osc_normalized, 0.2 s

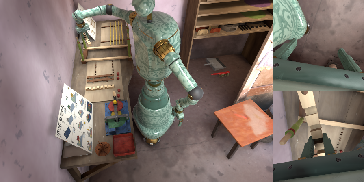R 445 -481 1069, -8 1 -100, -100 -5 8, 23. L -22 361 636, 6 -4 -100, 8 100 -4, 110. Base. Camera 600 1134 2020, -24 -64 -73, -92 39 -4

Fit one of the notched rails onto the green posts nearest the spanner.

[0.002, -0.259, 0.121, -0.005, -0.036, -0.175, 1.00, 0.000, 0.000, 0.000, 0.000, 0.000, 0.000, -1.00, 0.000, 0.000, 0.000]
